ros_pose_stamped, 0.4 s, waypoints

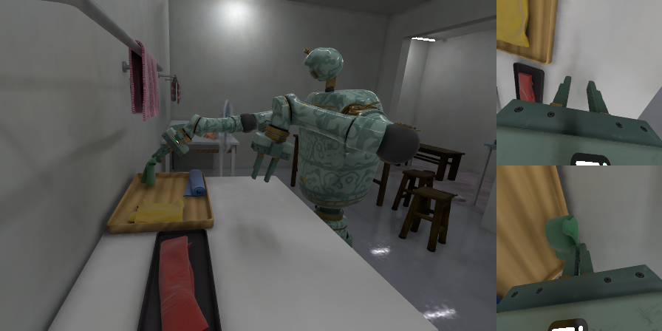R 781 -47 127, 79 -1 -61, 61 2 79, 5. L 445 309 152, 26 -7 -96, -96 -1 -26, 31. Base. Camera 661 1030 386, -23 -94 -26, -97 22 6
right_pose: {position: {x: 0.7805, y: -0.0465, z: 0.1267}, orientation: {x: 0.632, y: 0.639, z: 0.305, w: 0.316}}
right_gripper: {position: 0.0047}
left_pose: {position: {x: 0.4450, y: 0.3089, z: 0.1521}, orientation: {x: -0.700, y: 0.700, z: -0.117, w: 0.071}}
left_gripper: {position: 0.0308}
base: {forward: 0.0000, left: 0.0000, turn_left: 0.000}

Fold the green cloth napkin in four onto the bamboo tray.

right_pose: {position: {x: 0.7943, y: -0.0435, z: 0.1115}, orientation: {x: 0.623, y: 0.629, z: 0.324, w: 0.333}}
right_gripper: {position: 0.0056}
base: {forward: 0.0000, left: -0.0001, turn_left: 0.000}
